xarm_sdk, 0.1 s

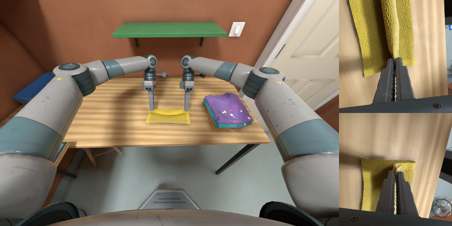R 604 -105 53, -49 0 -87, -87 2 49, 5. L 610 106 52, -50 0 -87, -87 2 50, 4. Base. Head 0 49. Camera 136 0 556, 66 0 -76, 0 -100 0
right.set_servo_cartesian([604.4, -104.5, 53.4, 150.5, -0.4, -91.2])
right.set_gripper_position(30)
left.set_servo_cartesian([610.3, 106.4, 52.1, 150.3, -0.7, -91.0])
left.set_gripper_position(25)
base.move(0.0, 0.0, 0.0)
head.move(-0.1, 48.7)

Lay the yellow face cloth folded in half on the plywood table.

right.set_servo_cartesian([618.2, -104.5, 33.8, 146.0, -0.7, -91.2])
right.set_gripper_position(39)
left.set_servo_cartesian([624.7, 105.9, 32.6, 145.8, -0.6, -91.4])
left.set_gripper_position(0)
base.move(0.0, -0.2, 0.0)
head.move(-0.2, 48.8)
